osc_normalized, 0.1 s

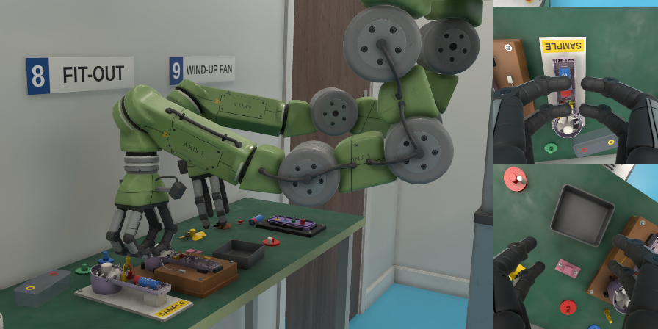R 484 50 897, -24 -7 -97, -49 87 5, 92, tips 18 -55 147, 18 53 147, -18 51 147, -18 -51 147. L 442 341 894, -7 8 -99, 5 100 8, 9, tips 18 13 131, 18 -13 131, -18 -12 131, -18 12 131. Base. Camera -231 1123 1255, 50 -84 -19, -86 -51 2

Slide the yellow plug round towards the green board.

[0.027, -0.147, 0.002, 0.011, 0.005, 0.143, -0.24, 0.000, 0.015, 0.000, 0.000, -0.018, -0.013, 0.000, -0.020, -0.025, 0.000, 0.020, -0.025, -0.016, -0.145, -0.016, 0.029, 0.031, -0.018, 0.86, 0.000, 0.000, 0.000, 0.000, 0.000, 0.000, 0.000, 0.000, 0.000, 0.000, 0.000, 0.000, 0.000, 0.000, 0.000]
